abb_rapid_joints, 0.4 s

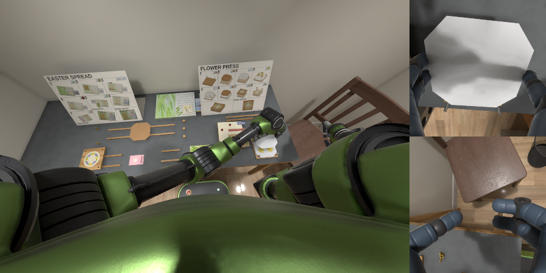R joints 70 4 120 43 -83 106, 327 -654 141, 24 -41 -88, -97 -13 -20, 34, tips 0 -26 130, 12 25 130, -12 24 130. L joints -61 39 59 20 -63 148, 380 -385 59, 0 0 -100, 2 -100 0, 120, tips 0 69 145, 12 -68 146, -12 -68 146. Torso joints 598. Base. Camera 92 -9 781, 41 -3 -91, -9 -100 0
T_ROB_R: MoveAbsJ [70.4,3.5,119.7,43.3,-83.2,105.9], vmax, fine, tool0;
T_ROB_R: g_MoveTo 34.0;
T_ROB_R: Set_thumb [0.0,-26.5,129.6];
T_ROB_R: Set_index [11.5,24.7,130.3];
T_ROB_R: Set_middle [-11.5,24.5,130.3];
T_ROB_L: MoveAbsJ [-60.9,39.1,58.8,19.7,-62.8,148.3], vmax, fine, tool0;
T_ROB_L: g_MoveTo 119.8;
T_ROB_L: Set_thumb [0.0,68.6,145.4];
T_ROB_L: Set_index [11.5,-68.2,146.4];
T_ROB_L: Set_middle [-11.5,-68.3,146.3];
Set_torso [598.4];
Set_base [0.0,0.0,0.0];

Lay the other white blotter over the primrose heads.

T_ROB_R: Set_thumb [0.0,-26.4,129.7];
T_ROB_R: Set_index [11.5,24.1,130.1];
T_ROB_R: Set_middle [-11.5,24.6,130.2];
T_ROB_L: MoveAbsJ [-64.4,35.5,64.3,17.3,-63.6,152.6], vmax, fine, tool0;
T_ROB_L: g_MoveTo 104.8;
T_ROB_L: Set_thumb [0.0,61.7,147.1];
T_ROB_L: Set_index [11.5,-60.9,148.2];
T_ROB_L: Set_middle [-11.5,-61.1,148.2];
Set_base [0.1,-0.1,0.0];
